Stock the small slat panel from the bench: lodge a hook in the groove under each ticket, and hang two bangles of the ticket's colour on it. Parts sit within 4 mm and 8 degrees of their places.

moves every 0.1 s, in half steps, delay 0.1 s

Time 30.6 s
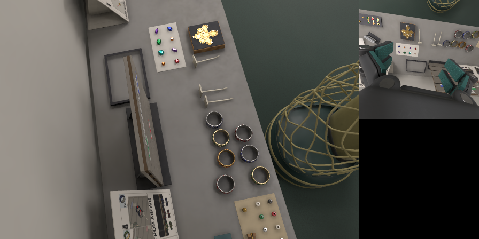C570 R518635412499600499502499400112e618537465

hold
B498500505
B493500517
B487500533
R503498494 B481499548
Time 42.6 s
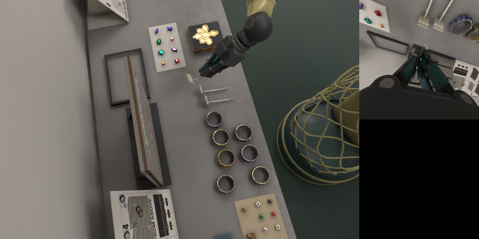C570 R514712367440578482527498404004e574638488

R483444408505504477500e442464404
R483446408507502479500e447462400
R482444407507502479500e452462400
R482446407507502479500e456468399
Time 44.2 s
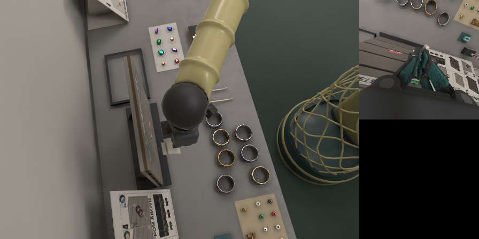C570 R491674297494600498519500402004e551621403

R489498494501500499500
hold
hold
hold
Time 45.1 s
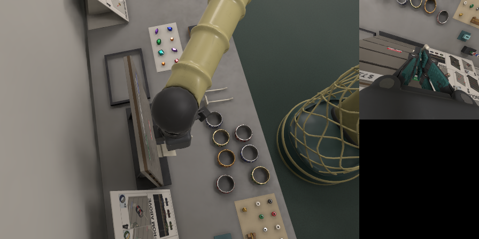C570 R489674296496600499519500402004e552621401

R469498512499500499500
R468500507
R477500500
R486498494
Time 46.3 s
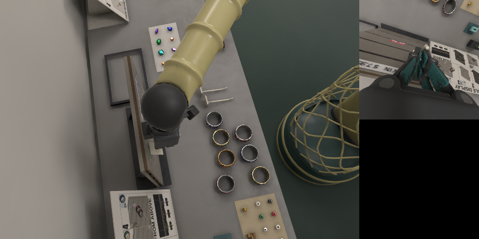C570 R481674297487599498518500402004e552620401

R509518503490500535500
R508520500492500534500
R508522500493500535500e500500540
R507522501493500535500e499506533
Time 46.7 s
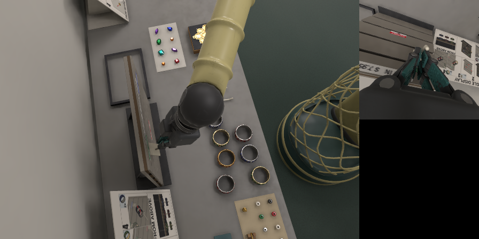C570 R484678298457590492518500402004e552618415

R507522501492500534500
R507522501493500535500
R506522500493500535500
R504522499493500533500
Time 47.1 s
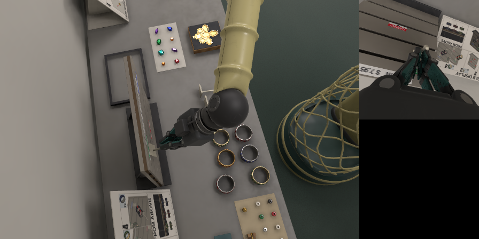C570 R485682298437577488518500402004e552619419

R501518499495500526500
R501512499497498514500
hold
R501500499500500500500
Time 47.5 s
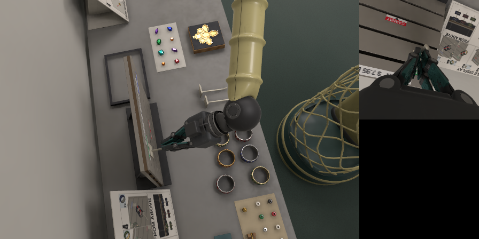C570 R485686298424563485518500402004e551621421

hold
R500500500500500500524
hold
hold
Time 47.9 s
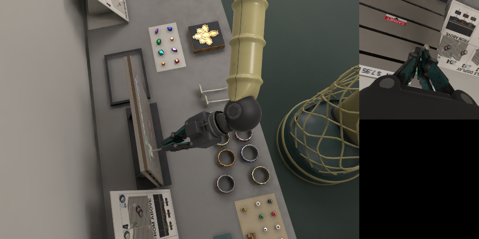C570 R485686298423563485519500402008e551621421

hold
R507498499
R533488504
R560478513500500500520e505486524
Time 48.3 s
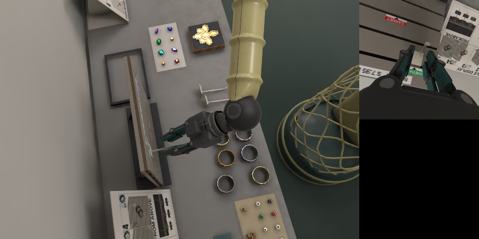C570 R485686298424563485519500402030e551621421

R581480526e506486534
R587492537501502499500e506490542
R576516554e506500554
R559538571501500496500e508512566
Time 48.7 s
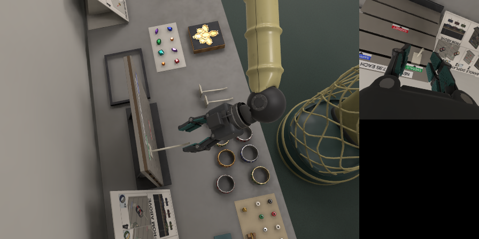C570 R501683303424563485518500402050e552618428

R548552583e509520573
R543554584501500496500e511526575
R541556584501502496500
R539556583501502496500
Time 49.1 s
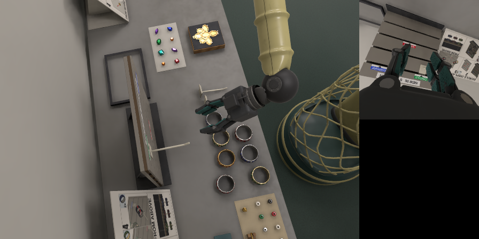C570 R512692320425564485519500402050e554622443

R536558583501500496500
R533558583501500496500e522532578
R532560585e525536578
R532562582501500496500e528534575
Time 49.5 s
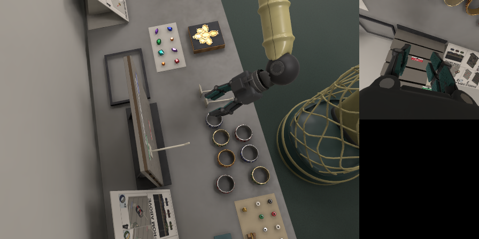C570 R521706340427567486518500402050e560630463

R531562580e529532568
R531562580501502496500e530530566
R531564580e535536568
R528568577501500496500
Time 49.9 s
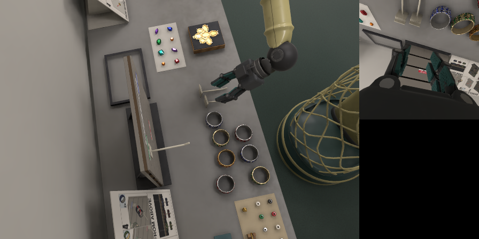C570 R527718355428568487518500402050e565635474

R526572573
R523568568500500497500
R520564554
R513552538501500499500
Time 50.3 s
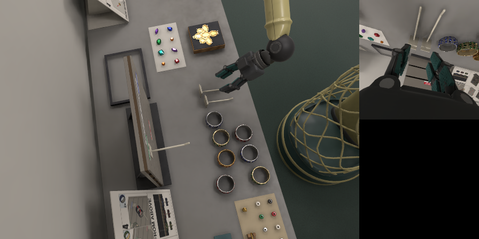C570 R532733371430570487518500402050e572642487

R509540520
R503526508501502499500e501514501
R501512501
hold
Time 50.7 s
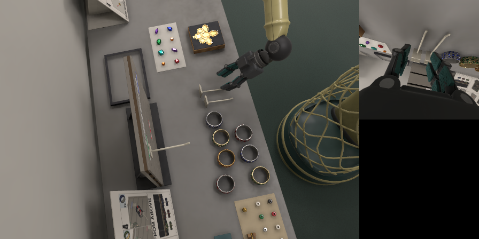C570 R534742377430570487518500402050e574646490

hold
hold
hold
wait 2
R491508497499498510478
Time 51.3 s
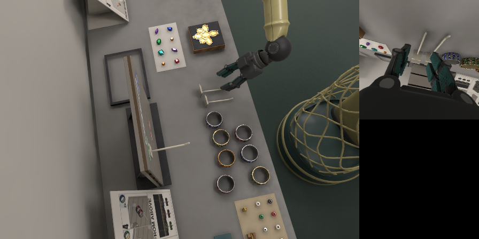C570 R534743377430571488517500402050e574646490

R483520495496498521500
R476528493493500530500
R473530493492500534500
R476528493493500533500
